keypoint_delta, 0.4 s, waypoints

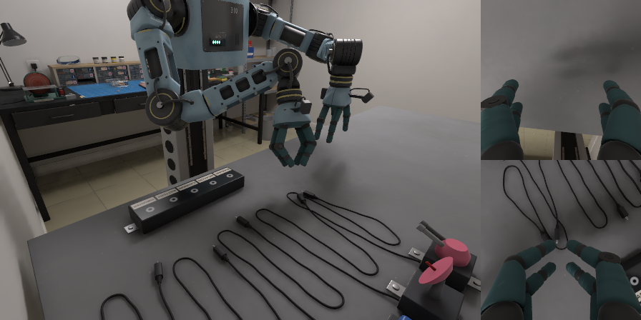R 130 260 542, 9 91 -40, -97 0 -23, 14, tips 19 -15 131, 19 15 131, -19 15 131, -19 -15 131. L 281 251 730, 0 100 0, -63 0 -77, 112, tips 19 66 131, 19 -66 131, -19 -66 131, -19 66 131. Base. Camera 349, 0 43 90, 100 -1 0

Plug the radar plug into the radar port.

R531541403485521584476521583t500500500i500500500m500500500r500500500 L500501500 B500500500
